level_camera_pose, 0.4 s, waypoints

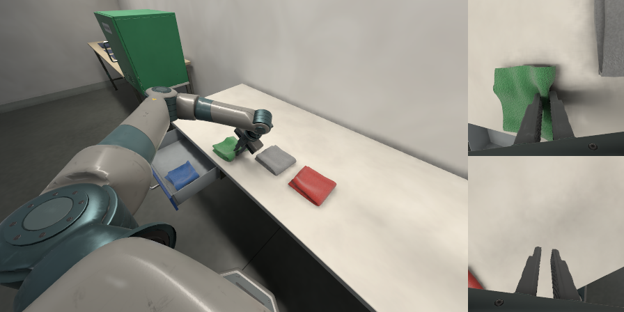R 591 364 106, 0 100 0, 6 0 -100, 18. L 17 544 555, -30 89 34, 60 46 -66, 14. Base. Head 32 46. Camera 1365, 0 72 69, 100 0 0
R648591277500600500506500400018 L504636389470589534560546434014 B500500500 E500500

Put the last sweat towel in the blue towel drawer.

L499622394472591531561541432008
